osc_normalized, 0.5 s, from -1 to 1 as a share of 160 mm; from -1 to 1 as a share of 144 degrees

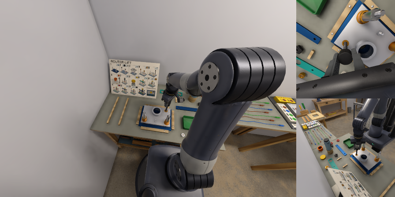R 429 88 136, 0 0 -100, -80 60 0, 31. Base. Head 9 52. Camera 15 165 707, 61 9 -79, 15 -99 0

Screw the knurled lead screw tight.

[0.002, 0.002, 0.000, 0.002, -0.003, -0.002, 0.26, 0.000, 0.000, 0.000, 0.000, 0.000]
